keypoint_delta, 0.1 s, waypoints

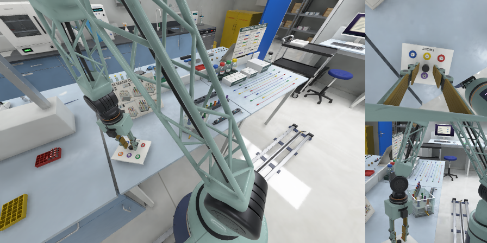R -311 632 378, 0 100 0, 99 0 -17, 50. Base. Head -33 48. Camera 727, 0 74 67, 100 0 0

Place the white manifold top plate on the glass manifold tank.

R499505499499499501499499501 B500500500
